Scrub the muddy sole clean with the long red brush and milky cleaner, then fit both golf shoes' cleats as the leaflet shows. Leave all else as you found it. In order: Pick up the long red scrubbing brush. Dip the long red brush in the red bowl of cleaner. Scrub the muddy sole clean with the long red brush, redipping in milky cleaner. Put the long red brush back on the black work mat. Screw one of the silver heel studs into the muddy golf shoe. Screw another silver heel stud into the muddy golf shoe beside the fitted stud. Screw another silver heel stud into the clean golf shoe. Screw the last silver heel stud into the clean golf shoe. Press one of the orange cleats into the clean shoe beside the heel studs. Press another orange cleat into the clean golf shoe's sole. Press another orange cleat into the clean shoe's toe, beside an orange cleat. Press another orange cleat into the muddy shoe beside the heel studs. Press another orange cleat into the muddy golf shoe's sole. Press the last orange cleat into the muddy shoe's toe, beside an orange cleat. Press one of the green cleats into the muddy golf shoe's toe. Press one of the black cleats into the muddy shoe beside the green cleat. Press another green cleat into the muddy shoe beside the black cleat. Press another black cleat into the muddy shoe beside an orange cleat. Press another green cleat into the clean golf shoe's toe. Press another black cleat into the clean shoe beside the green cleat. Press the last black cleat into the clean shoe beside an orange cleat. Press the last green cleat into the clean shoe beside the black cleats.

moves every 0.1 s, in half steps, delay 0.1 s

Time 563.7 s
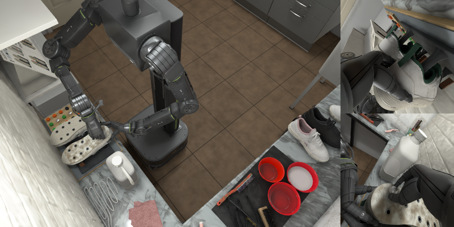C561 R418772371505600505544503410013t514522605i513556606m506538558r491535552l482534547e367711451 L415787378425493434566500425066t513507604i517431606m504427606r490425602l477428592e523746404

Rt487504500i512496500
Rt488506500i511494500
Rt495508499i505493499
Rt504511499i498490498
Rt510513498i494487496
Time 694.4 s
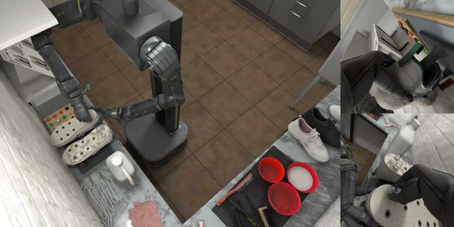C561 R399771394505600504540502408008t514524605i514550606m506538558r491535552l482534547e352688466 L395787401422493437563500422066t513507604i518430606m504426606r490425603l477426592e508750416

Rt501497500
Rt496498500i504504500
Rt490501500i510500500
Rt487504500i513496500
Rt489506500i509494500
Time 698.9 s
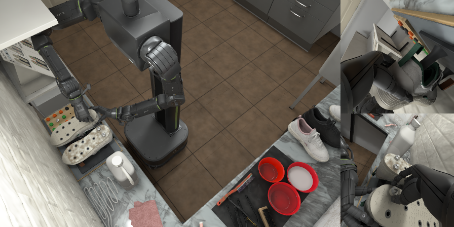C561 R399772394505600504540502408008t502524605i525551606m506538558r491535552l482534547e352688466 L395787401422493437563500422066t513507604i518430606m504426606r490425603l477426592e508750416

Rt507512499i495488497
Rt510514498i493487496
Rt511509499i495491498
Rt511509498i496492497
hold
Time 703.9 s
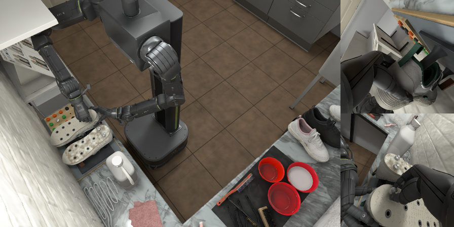C561 R399772394504600504540502408007t512524605i514550605m506538558r491535552l482534547e352688466 L395787401422493437563500422066t514507604i518430606m504426606r490425603l477426592e508750416

Rt503499499i498503500
Rt503496499i499506500
Rt501496500
Rt496498500i504503500
Rt489501500i509499500
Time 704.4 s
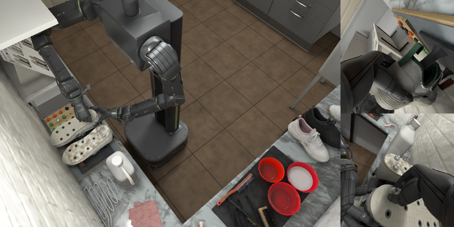C561 R399771394505600504540502408014t514520605i514556605m506538558r491535552l482534547e352688466 L395787401422493437563500422066t514507604i518430606m504426606r490425603l477426592e508750416

Rt486505500i512496500
Rt490507500i509494500
Rt498509500i503492499
Rt506512499i496489498
Rt510514498i493486496
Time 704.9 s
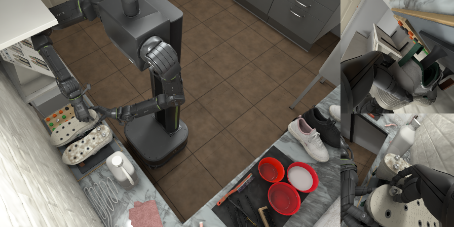C561 R399772394504600504540502408002t502527605i524547605m506538558r491535552l482534547e352688466 L395787401422493437563500422066t514507604i518430606m504427606r490425603l477426592e508750416

Rt512509499i495491497
Rt511509498
R502500500i496492496
Rt511511497i495491496
Rt511512496
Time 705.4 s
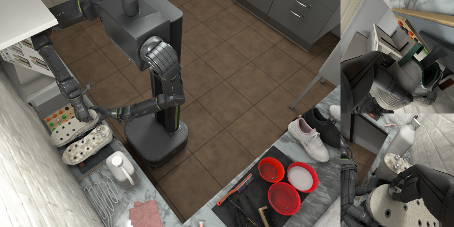C561 R399772394505600504540502408004t506526605i521547605m506538558r491535552l482534547e352688466 L395787401422493437563500422066t514507604i518430606m504426606r490425603l477426592e508750416

Rt511513496i495490496
hold
Rt510515495i497489495
hold
Rt504501499i498502500
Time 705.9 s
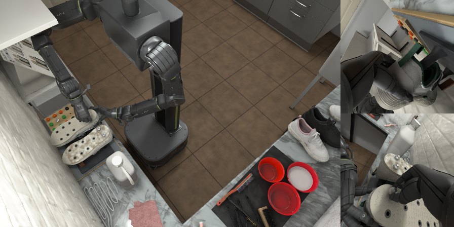C561 R399772394505600504540502408007t513524605i514550605m506538558r491535552l482534547e352688466 L395787401422493437563500422066t514507604i518430606m504426606r490425603l477426592e508750416

Rt503497499i499505500
Rt502496499i499506500
Rt498498500i501504500
Rt492500500i507501500
Rt487503500i511497500
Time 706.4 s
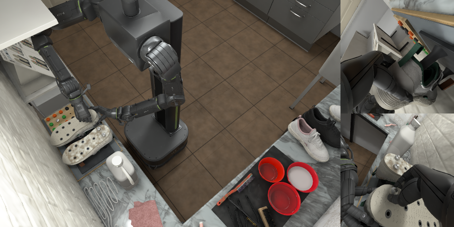C561 R399772394505600504540502408014t512520605i515556605m506538558r491535552l482534547e352688466 L395787401422493437563500422066t513507604i518430606m504426606r490425603l477426592e508750416

Rt488506500i512495500
Rt494507500i506493499
Rt503511499i499490498
Rt509513498i494486496
Rt512510499i494489497
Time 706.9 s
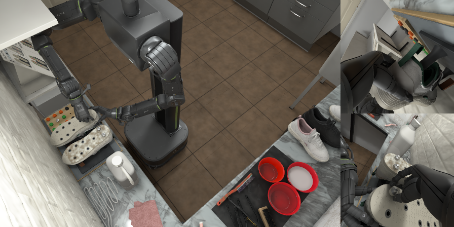C561 R399772394504600504540502408001t503528604i524546604m506538558r491535552l482534547e352688466 L395787401422493437563500422066t514507604i518430606m504426606r490425603l477426592e508750416

hold
Rt511509498i495492496
Ri495491496
Rt511511496i495491495
Rt511512496i495491496
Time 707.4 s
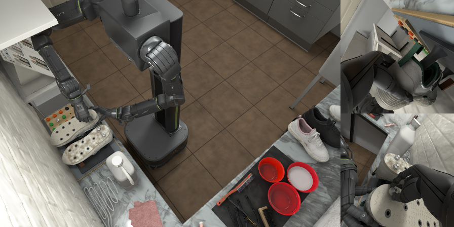C561 R399772394505600504540502408004t506526605i521547605m506538558r491535552l482534547e352688466 L395787401422493437563500422066t514507604i518430606m504426606r490425603l477426592e508750416

Rt511514496i495490496
Rt510514496
Rt509515495
Rt504501499i498501500
Rt503499499i498504500
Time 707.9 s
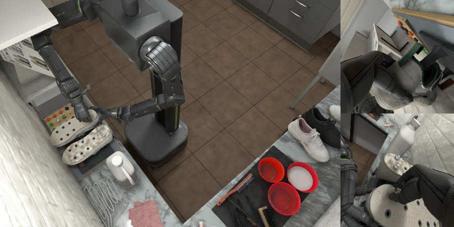C561 R399772394505600504540502408008t513524605i514550606m506538558r491535552l482534547e352688466 L395787401422493437563500422066t514507604i518430606m504426606r490425603l477426592e508750416

Rt503497500i499506500
Rt500497500
Rt495499500i505502500
Rt489502500i510498500
Rt487505500i512495500
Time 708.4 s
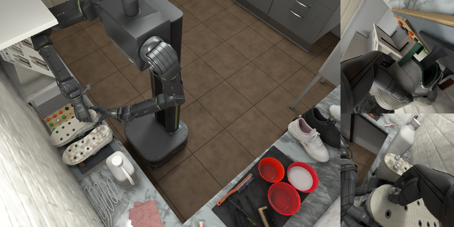C561 R399772394505600504540502408013t510521605i517555606m506538558r491535552l482534547e352688466 L395787401422493437563500422066t513507604i518430606m504426606r490425603l477426592e508750416

Rt491506500i508494500
Rt499509499i501492498
Rt507512499i495488497
Rt510514497i493486495
Rt511509498i495491497
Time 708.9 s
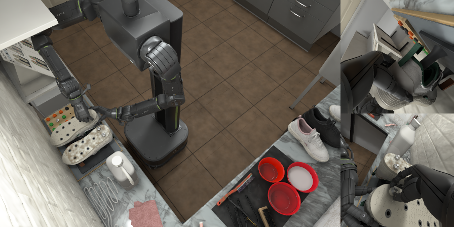C561 R399772394505600504540502408001t503529605i522546605m506538558r491535552l482534547e352688466 L395787401422493437563500422066t514507604i518430606m504426606r490425603l477426592e508750416

hold
Rt510509498
Rt511511497i496491496
Ri495491495
Rt511513496
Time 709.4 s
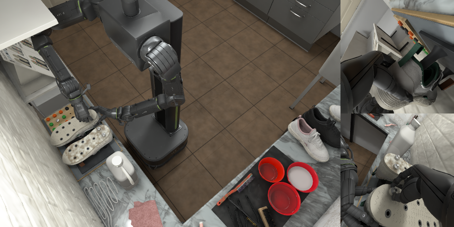C561 R399772394505600504540502408005t507525605i519548605m506538558r491535552l482534547e352688466 L395787401422493437563500422066t514507604i518430606m504426606r490425603l477426592e508750416

Ri496489495
Rt509515495
hold
Rt504500499i499502500
Rt503497499i499505500
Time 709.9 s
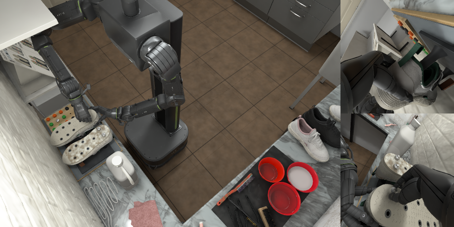C561 R399772394505600504540502408008t513524605i513550605m506538558r491535552l482534547e352688466 L395787401422493437563500422066t513507604i518430606m504426606r490425603l477426592e508750416

Rt502497499i499506500
Rt497498500i503504500
R502500502t490500500i508501500
Rt487504500i512496500
Rt488506500i511495500
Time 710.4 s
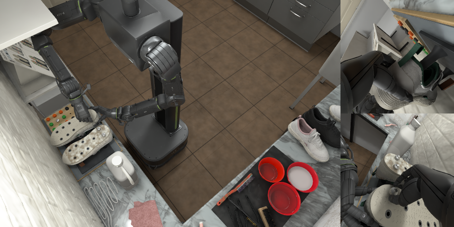C561 R399772394505600504540502408012t507521604i520555605m506538558r491535552l482534547e352688466 L395787401422493437563500422066t513507604i518430606m504426606r490425603l477426592e508750416

Rt496508500i504492500
Rt504511499i497489498
Rt510514498i493486496
Rt512510499
hold
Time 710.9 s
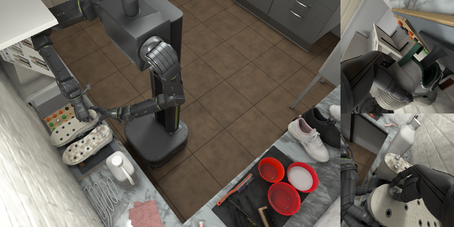C561 R399772394505600504540502408001t504528605i523546605m506538558r491535552l482534547e352688466 L395787401422493437563500422066t514507604i518430606m504426606r490425603l477426592e508750416

Rt511509498i495492496
Rt511510497
Rt511511496i495491495
Rt511512496i496490496
Rt511513496i496490496
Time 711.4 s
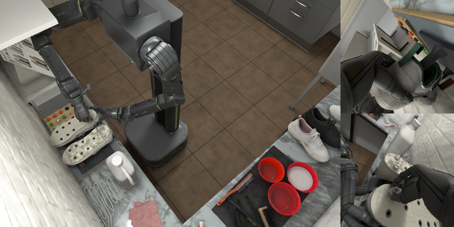C561 R399772394505600504540502408005t507525605i519548605m506538558r491535552l482534547e352688466 L395787401422493437563500422066t513507604i518430606m504426606r490425603l477426592e508750416

Rt510514496i496489496
Rt509515495
Rt504501499i497502500
Rt503498499i499504500
Rt502496500i500505500
